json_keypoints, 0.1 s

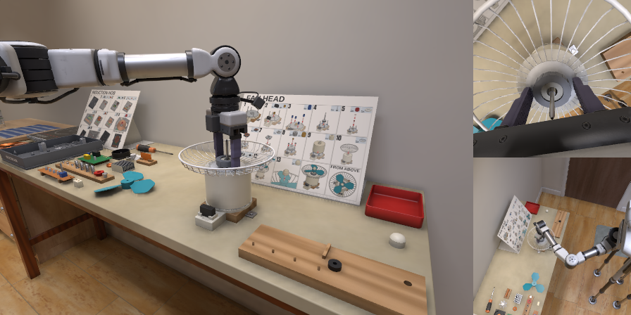R 798 24 936, 0 0 -100, -41 -91 0, 65. Base. Camera 314 -320 1140, 79 52 -32, 54 -84 -3
{"arm": {"points": [797.3, 23.9, 1056.2, 815.0, 62.5, 936.3, 780.3, -14.9, 936.2]}, "base": [0.0, 0.0, 0.000]}

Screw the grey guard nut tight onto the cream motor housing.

{"arm": {"points": [797.4, 23.7, 1056.2, 795.9, 66.2, 936.3, 799.4, -18.6, 936.2]}, "base": [0.1, -0.1, 0.000]}
